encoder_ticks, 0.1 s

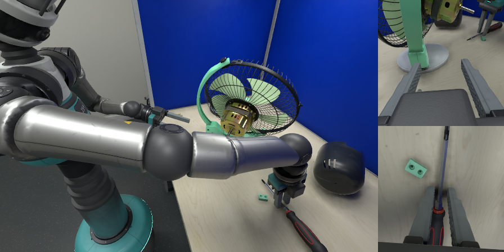R joints 83 31 -104 36 -80 63 -86, 589 -317 19, 21 0 -98, 98 1 21, 19. L joints -5 40 -33 133 -5 -29 36, 395 37 104, 82 -54 -20, -55 -84 0, 62. Torso joints 158. Camera 256 -515 507, 22 78 -58, 95 -30 -3
2988,2404,865,2460,1134,2760,1073,19,1995,2506,1669,3562,1987,1722,2453,62,158

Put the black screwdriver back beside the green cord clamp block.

2984,2402,868,2453,1137,2760,1068,21,1995,2506,1669,3562,1987,1722,2454,62,158
